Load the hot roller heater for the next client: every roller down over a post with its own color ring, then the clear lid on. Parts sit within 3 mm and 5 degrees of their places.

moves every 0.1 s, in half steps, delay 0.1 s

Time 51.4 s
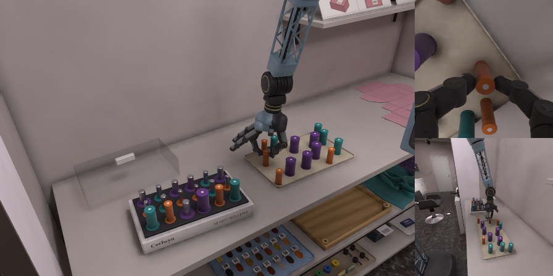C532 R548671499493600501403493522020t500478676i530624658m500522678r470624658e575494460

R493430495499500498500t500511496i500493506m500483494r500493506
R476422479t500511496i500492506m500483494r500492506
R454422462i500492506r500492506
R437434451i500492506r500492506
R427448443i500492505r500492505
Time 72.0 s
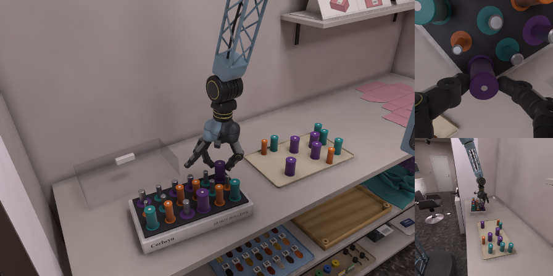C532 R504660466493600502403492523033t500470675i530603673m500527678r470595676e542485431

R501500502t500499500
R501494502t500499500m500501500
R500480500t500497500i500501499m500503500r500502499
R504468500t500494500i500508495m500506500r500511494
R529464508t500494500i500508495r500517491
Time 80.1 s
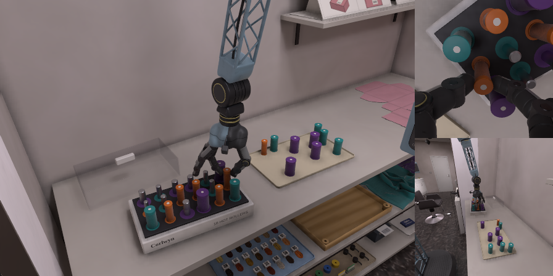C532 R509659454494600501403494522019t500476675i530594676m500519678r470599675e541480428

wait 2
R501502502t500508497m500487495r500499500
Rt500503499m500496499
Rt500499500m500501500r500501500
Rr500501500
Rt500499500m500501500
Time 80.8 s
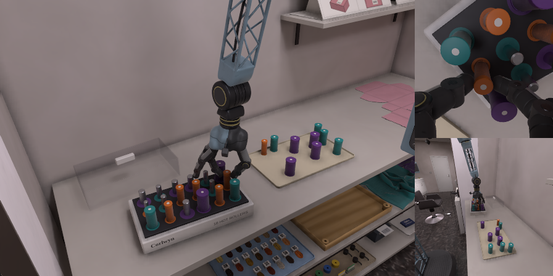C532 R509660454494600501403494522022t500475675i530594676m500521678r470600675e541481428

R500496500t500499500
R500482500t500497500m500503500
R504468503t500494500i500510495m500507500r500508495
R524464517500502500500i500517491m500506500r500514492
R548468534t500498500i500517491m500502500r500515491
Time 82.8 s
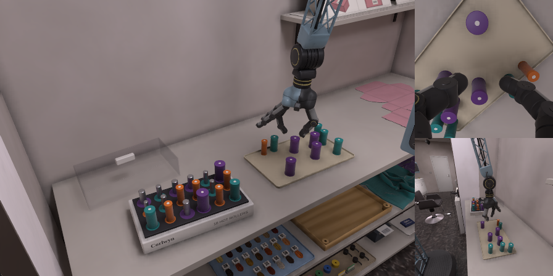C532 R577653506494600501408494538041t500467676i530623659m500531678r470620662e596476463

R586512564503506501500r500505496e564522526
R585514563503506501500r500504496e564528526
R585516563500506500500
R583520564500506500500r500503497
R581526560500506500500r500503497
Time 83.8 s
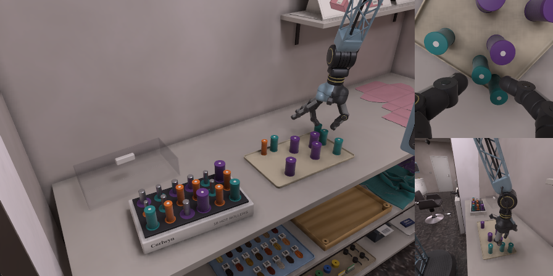C532 R613665533494600503412494547041t500467676i530623659m500531678r470620661e623495474

hold
Rr500503497
hold
R500504500r500503497
R500518500r500503497
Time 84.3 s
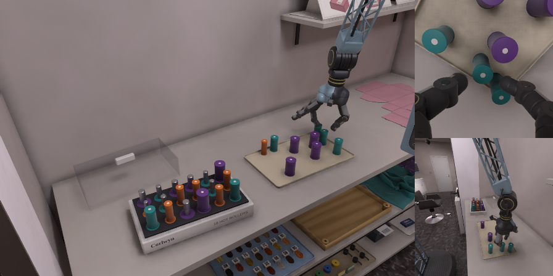C532 R613666534494600503412493547041t500467676i530623659m500531678r470618663e624495475

R500534500r500503497
R499538498r500503497
R499530498t500501500i500502498m500498500r500508493
R500516500t500504500m500495500
Rm500495500
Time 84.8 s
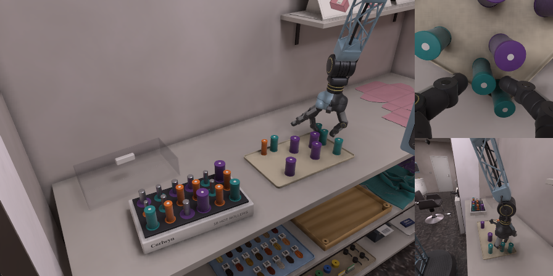C532 R613673533494600503412493547039t500467676i530622659m500529678r470619662e624502476

R500502500t500504500m500495500
Rt500504501m500495500
Rt500504501m500495500
R500496500t500504500m500495500
R500486500t500502499m500496498
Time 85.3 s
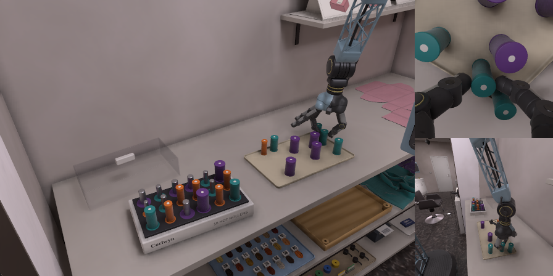C532 R613673533494600503412493547029t500472676i530622660m500524679r470622660e624502476

R500472500t500506498i500499500m500489496r500499500
R502448499t500510496i500495504m500483493r500495504
R499428498t500511496i500492506m500483494r500492506
R493410495t500512496i500494505m500483494r500494505
R480406487i500496503r500496503
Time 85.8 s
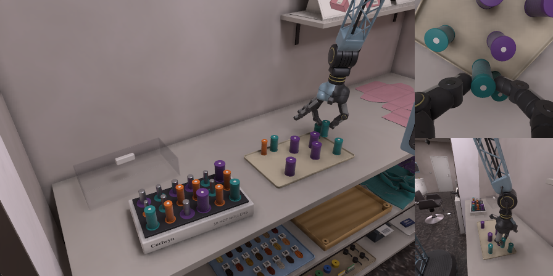C532 R613658533494600504412493547026t500473675i530611668m500522678r470611668e624488473

R453424472497498499500i500498501r500498501
R424450455e436448474
R406470446
R403478445i500495503r500496503
R408482445i500494503r500494503
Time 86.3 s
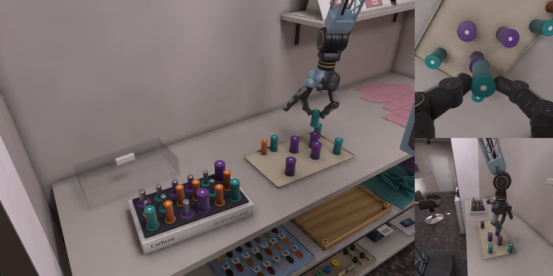C532 R593645522494600503412494547026t500473675i530608670m500522678r470608670e609473465

R407486444i500494503r500496503
R405486445i500495502r500499500
R404488443i500495503r500499501
R405490445i500494503r500502498
R405492445
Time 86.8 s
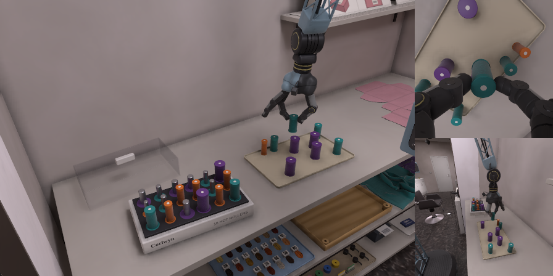C532 R569641507495600503412494547026t500473675i530599675m500522678r470602674e590468457

R405492445
R404492443
R404494443e423494453
R404494443
R405496445
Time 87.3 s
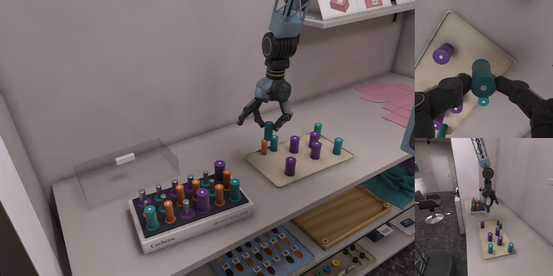C532 R543640491495600503412494547026t500473675i530596676m500522678r470602674e570465445

R405496445
R405498445
R404498443
R404500443
R405502445
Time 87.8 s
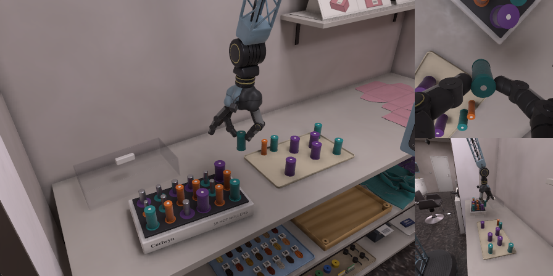C532 R518639476495600503412494547026t500473675i530596676m500522678r470602674e552467431

R405504445
R410504445
R420506451501500502500
R436508461e456518457
R456510475e466518468
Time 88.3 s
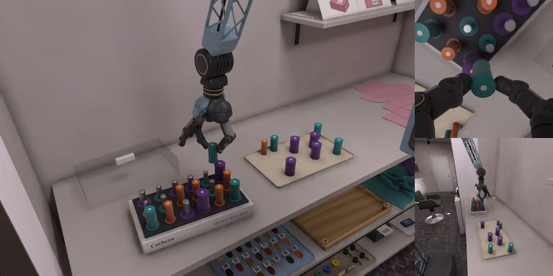C532 R495641463494600503412494547026t500473675i530596676m500522678r470602674e538471417

R474508484e480514483
R487504493e494506496
Re501500502
hold
hold
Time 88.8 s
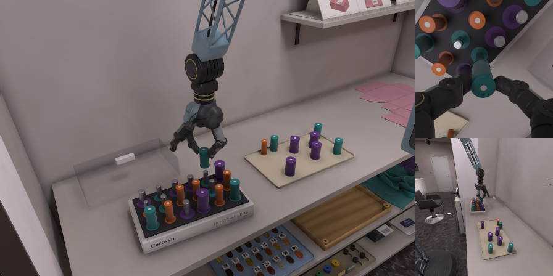C532 R491642460494600503412493547026t500473675i530596676m500522678r470602674e536473415

R501512502
R502526504
R501530502
R500530500
R500534500
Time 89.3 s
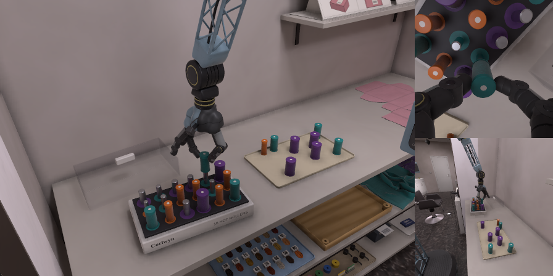C532 R491648461494600503412493547026t500473675i530596676m500522678r470602674e534477417

R500540500
R500544500
R500542500
R500534500
R500522500
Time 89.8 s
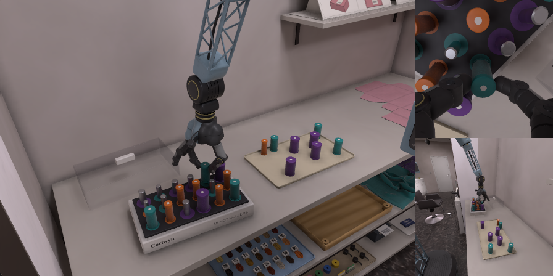C532 R491659461494600503412494547026t500473675i530596676m500522678r470602674e532486420

R502512499
hold
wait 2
R500502500t500506498m500491497r500503498
Rt500499500m500499500r500501500
Rm500501500
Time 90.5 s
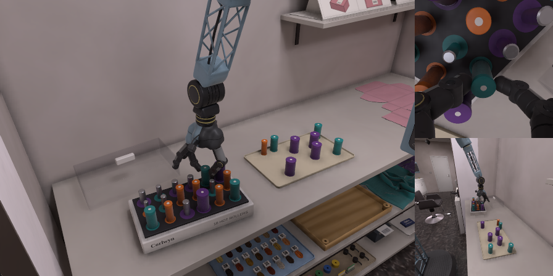C532 R491660460494600503412493547027t500473675i530596676m500523678r470601675e532488420

R501500502t500499500
Rt500499500m500501500
R500494500t500499500i500502499m500501500
R500482500t500495500i500507497m500506500r500505497
R503468501t500494500i500517490m500507500r500513491
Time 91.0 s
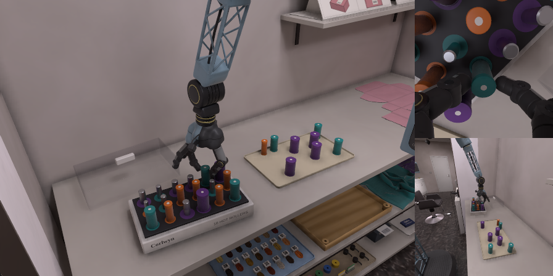C532 R491659461494600503412493547032t500470676i530598675m500526678r470603674e533486420

R523458506t500495500i500516490m500505500r500515489
R547456514t500498500i500515490m500502500r500510493
R572468524t500496500i500514490m500503500r500511491
R591484530t500497500i500511492m500503500r500509493
R600498530t500498500i500507494m500503500
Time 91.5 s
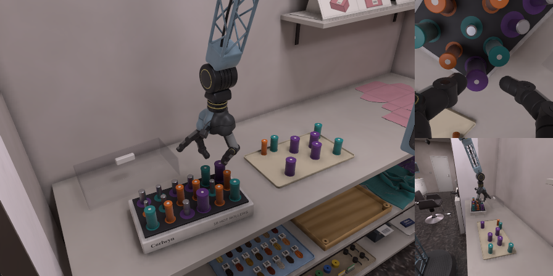C532 R506650465494600504412493547045t500464676i530622660m500532678r470620661e542476426

R600502530
R600508530i500502498r500502498
R598510531i500504497
R599512533r500501499
R599516533i500502498
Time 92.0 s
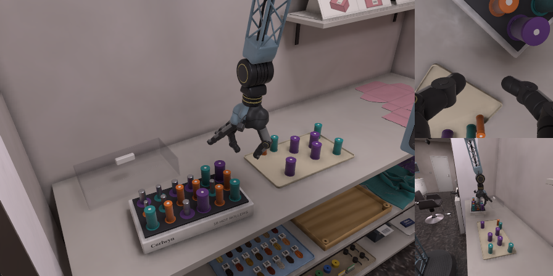C532 R532652474494600503412493547047t500464676i530624658m500534678r470624657e559473442

R600520530
R598522531
R595526529
R592532528
R581534524
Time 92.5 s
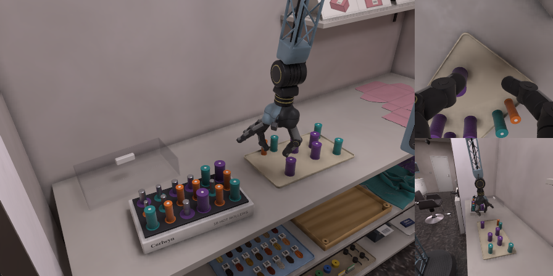C532 R558659482494600503412493547047t500464676i530625657m500534678r470624657e579477456

R564532521
R543528514
R524522508
R511512504
hold
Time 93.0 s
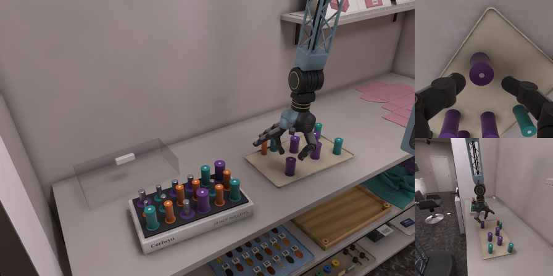C532 R569666485494600503412493547047t500464676i530625657m500534678r470624657e587483463

hold
hold
R499518498
R499534498
R499536498
R500528500t500501500m500498500
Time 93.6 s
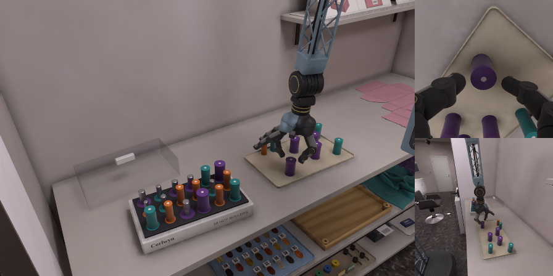C532 R569670485494600503412493547047t500464676i530625657m500534678r470625657e586488464

R500516500t500505500m500495500
R500508500
R500504500m500495500
Rt500505500m500495500
Rm500495500
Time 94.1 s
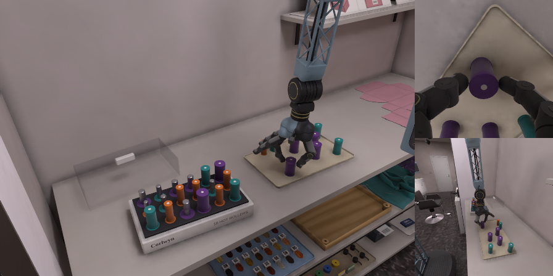C532 R569674485494600503412493547037t500468676i530625657m500529678r470625657e586490465

R500496500t500499500m500499500
R500486500t500503499i500498502m500493498r500498502
R499470498t500508497i500493506m500486495r500493506
R498450496t500512497m500482494
R493432495t500512497i500492506m500484495r500493506
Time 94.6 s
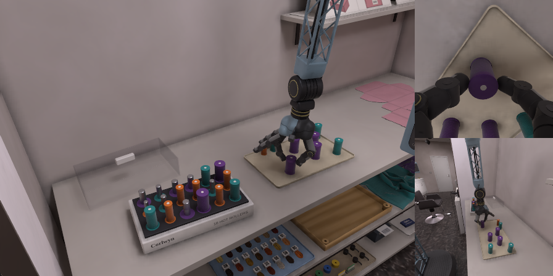C532 R568669485494600503412493547033t500469675i530621660m500526678r470621660e587484463

R473424482499500498500t500512497i500492506m500484495r500492506
R450424467i500492506r500492506
R429436453i500492505r500492506
R420450448i500492505r500492505
R417462445i500492505r500495503
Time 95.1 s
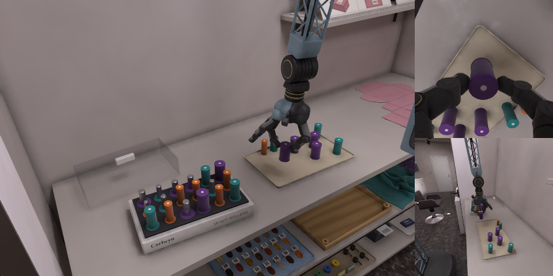C532 R557651477494600503412494547032t500470675i530609669m500526678r470610669e575468450

R414468445i500492505r500498501
R411474442500500500500i500492504r500496502e423480431
R411478442
R411482442
R411484442i500496501r500496502
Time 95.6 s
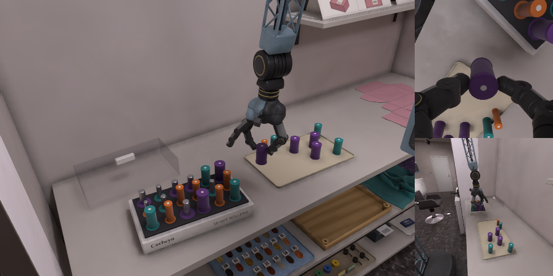C532 R534643462495600503412494547032t500470675i530598675m500526678r470603673e556462432

R411486442
R411488442r500496502
R408490441
R410492440r500497501
R412494441
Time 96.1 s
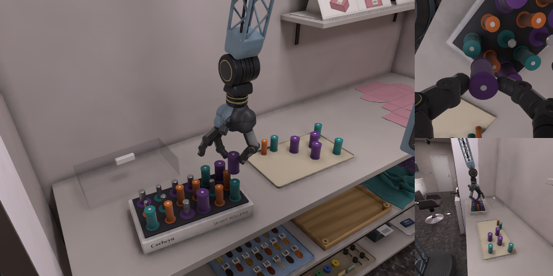C532 R509640446495600503412494547032t500470675i530594676m500526678r470599675e540462412

R411496442r500497501
R411500442
R412504441
R425508448
R438508462
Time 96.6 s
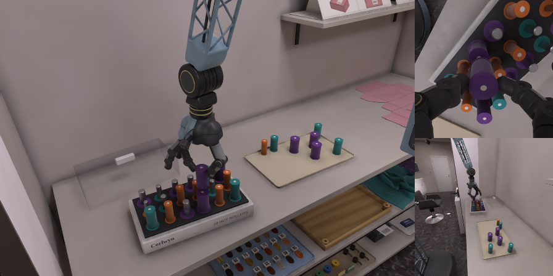C532 R486640430495600503412494547032t500470675i530594676m500526678r470596676e528467394

R460510473
R476508483
R489504492
hold
hold
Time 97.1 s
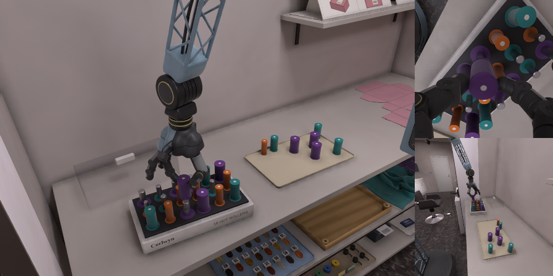C532 R477642425495600504412494547032t500470675i530594676m500526678r470596676e524470389

hold
hold
R499514503e494514501
R500526504497500499500e490526507
R500532504
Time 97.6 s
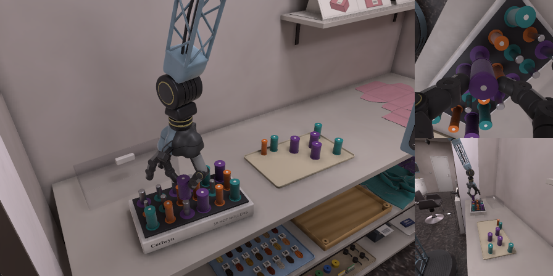C532 R477644425495600503412494547032t500470675i530594676m500526678r470596676e523473390

R501528502
R502532499
R500540500
R498544501
R500544500
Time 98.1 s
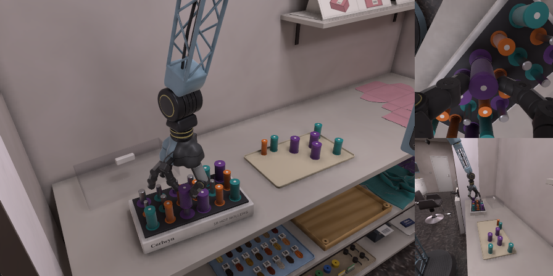C532 R478654426495600502412495547032t500470675i530594676m500526678r470596676e521481393

R500532500
R500522500
R501512502
hold
hold
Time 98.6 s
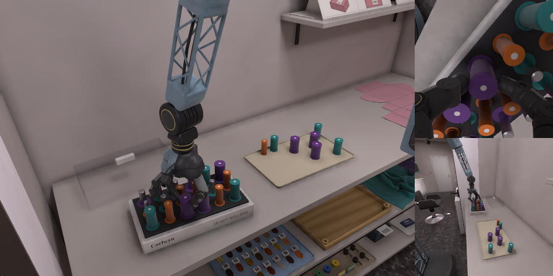C532 R477660425495600502412495547032t500470675i530594676m500526677r470596676e520486394

R501504502t500506499m500492498
Rt500499500m500499500
Rm500501500
Rt500499500
R501500502m500501500
R500494500t500499500i500502499m500501500r500502499
R502480499t500495500i500504498m500506500r500504498
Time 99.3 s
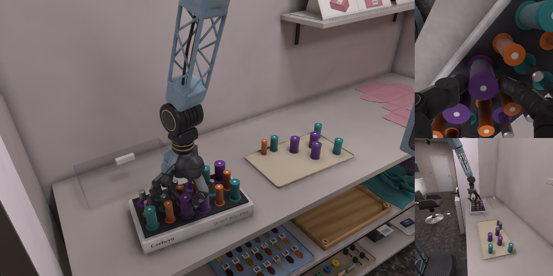C532 R477661426495600502412495547036t500468676i530594676m500528678r470596676e520486394

R503466501t500494500i500514493r500515492
R511454513t500496500i500522488m500505500r500520489
R522450527t500500499i500526483m500500501r500524483
R544464552t500505499i500516489m500494499r500515489
R562484574500502500500t500501500i500509493m500499500r500510492
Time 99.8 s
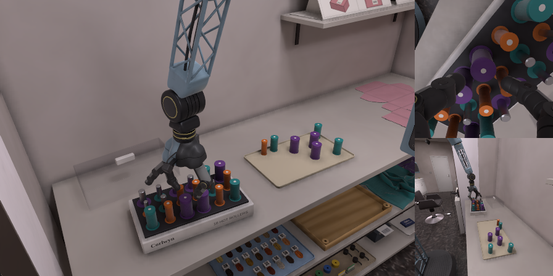C532 R481651429495600503412494547045t500464675i530619662m500533678r470618662e525476398

R572496585m500498499
R572500585500502500500t500504500i500499500m500493499r500499501
R571502583500502500500t500501500i500501499m500501500r500500499
R572504581500504500500m500502501
R571504583r500502498
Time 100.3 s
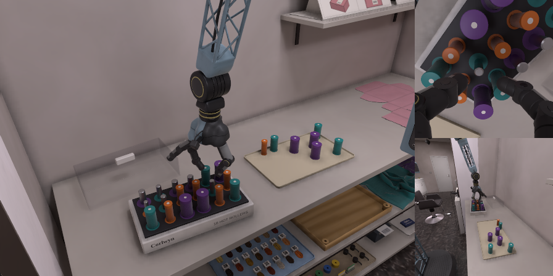C532 R499650452495600503413494549037t500467675i530624658m500528677r470622659e537474418

R571506583500502500500r500505496
R571508583500502500500r500505496e547508562
R571508583500502500500
R571508583
R571508583500502500500
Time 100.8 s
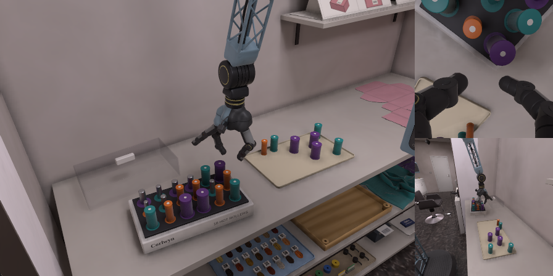C532 R518652474495600503414494550041t500467675i530625657m500531678r470624657e550477436

R571510583
R571512583502502499500
R571514583502504499500
R571514583
R571514583501502502500
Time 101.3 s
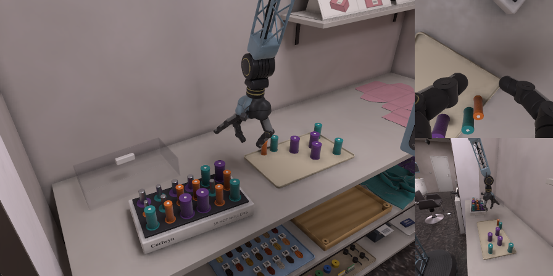C532 R536655496495600503415494552041t500467675i530625657m500531678r470624658e565482450

R570518581501502502500
R570520581500502500500
R566524579
R558526567502502499500e538540532
R547526555503502501500e530536525
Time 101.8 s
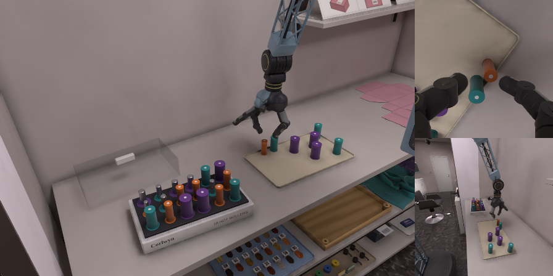C532 R554661518495600503416494553041t500467675i530625657m500531678r470624658e579492462

R532522538
R521520523500502500500
R508510512
hold
hold
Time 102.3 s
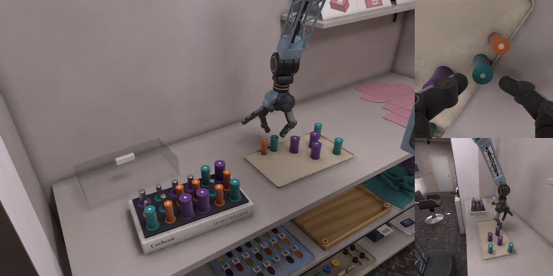C532 R561666526495600503416494554041t500467675i530624657m500531678r470624658e583497465

hold
R500520500
R500536500
R500540500
R501528502503500501500t500501501m500498500r500501499
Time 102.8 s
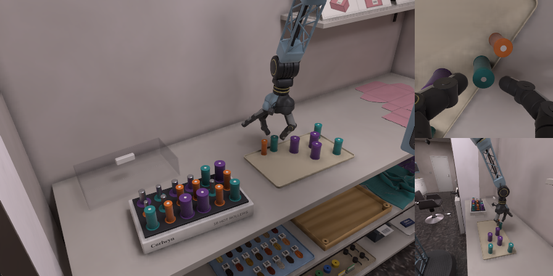C532 R561670526495600503416494554041t500467675i530624657m500531678r470624658e583503466

R500516500t500504501m500495500
R500506500t500504500m500495500
R500504500t500505500m500495500
Rt500506500m500495500
Rm500495500
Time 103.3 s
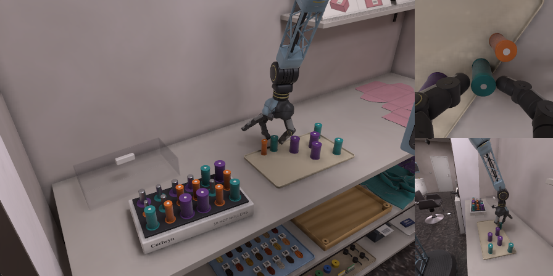C532 R561674526495600504416493554031t500471676i530624657m500525678r470623659e583505467

R501496497t500501500m500498500
R499484498t500504498i500498501m500493497r500501499
R500470500t500508497i500493506m500486495r500497502
R499446498t500512496i500493506m500481493r500493506
R495426494i500492506m500483494r500491507
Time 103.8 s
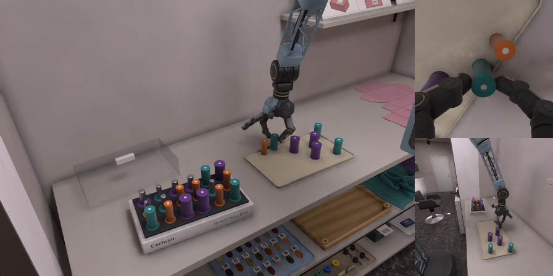C532 R561669526494600504416493554026t500473676i530621660m500523678r470619662e583499466

R476414479t500512496i500492506m500483494r500493505
R458414461i500492506r500494504
R439424445i500492505r500494504
R430438436i500492505r500494504
R422452429i500492505r500494503
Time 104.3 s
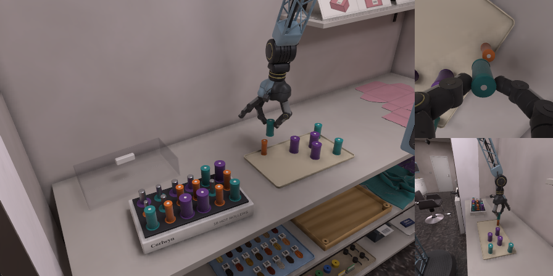C532 R551648516494600504416493554026t500474675i530609669m500522678r470608670e576478455

R421460428i500492505e435460441
R418468425i500492504r500497501e434468439
R417474423r500495503
R418478425i500496502r500493503
R418482425i500496502
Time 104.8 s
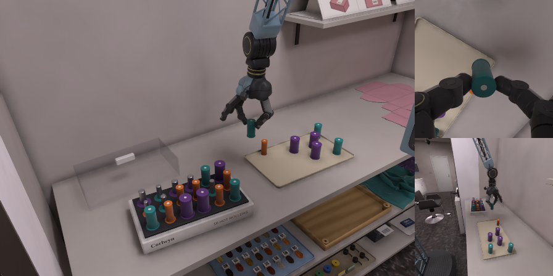C532 R529639496494600504416493555026t500474675i530598675m500522678r470601674e560469439

R415484424
R414486422r500498501
R416490421
R417492423
R415494424
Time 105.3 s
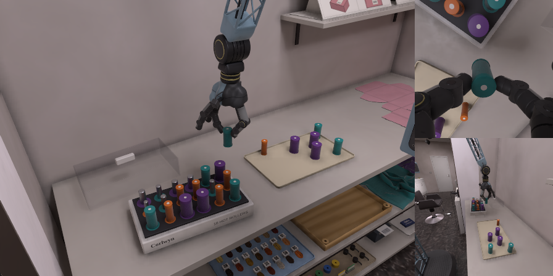C532 R507635476495600504416493555026t500474675i530595677m500522678r470595676e545466423

R415496424
R416500421e445510431
R416502421
R417506423
R417508423
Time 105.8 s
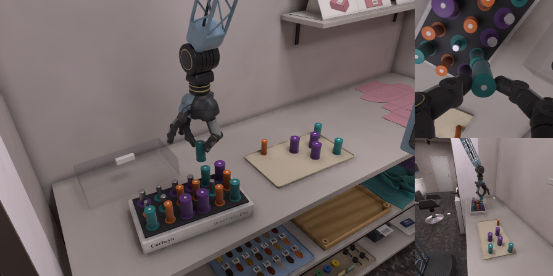C532 R484635455495600504416493555026t500474675i530595677m500522678r470595676e531469404

R417512423
R419516427
R430520436
R445522449
R465520466
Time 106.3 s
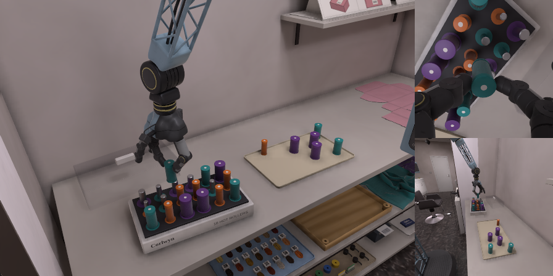C532 R464640436495600504416494555026t500474675i530595677m500522678r470595676e521478390

R479516481
R491510491
hold
hold
hold
